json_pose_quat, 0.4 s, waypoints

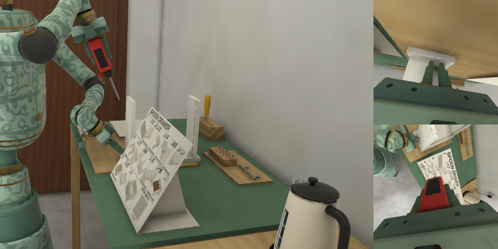R 412 -101 447, 38 12 -92, 89 24 39, 42. L 429 117 52, 64 30 -71, -43 90 0, 13. Base. Camera 798 -1442 644, -7 96 -28, 99 9 7
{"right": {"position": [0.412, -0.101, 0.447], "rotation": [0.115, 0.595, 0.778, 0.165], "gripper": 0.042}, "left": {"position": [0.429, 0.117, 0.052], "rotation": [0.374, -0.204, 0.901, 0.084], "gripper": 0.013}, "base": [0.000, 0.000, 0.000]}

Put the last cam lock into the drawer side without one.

{"right": {"position": [0.411, -0.101, 0.448], "rotation": [0.116, 0.595, 0.778, 0.165], "gripper": 0.032}, "left": {"position": [0.432, 0.118, 0.053], "rotation": [0.374, -0.204, 0.901, 0.085], "gripper": 0.000}}
